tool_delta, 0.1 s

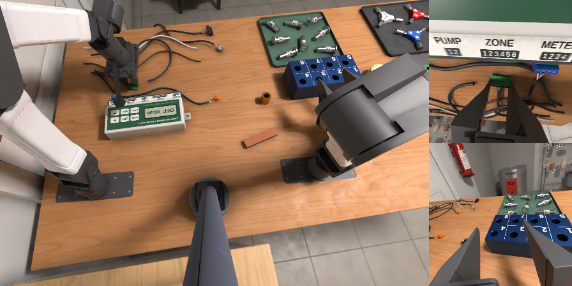R 304 455 382, -39 16 91, 92 -1 40, 75. L -264 569 453, 2 94 35, -100 0 4, 30. Camera 586, 0 92 40, 100 0 0

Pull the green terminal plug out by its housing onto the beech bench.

R500500500500500500500 L500500500500500500515
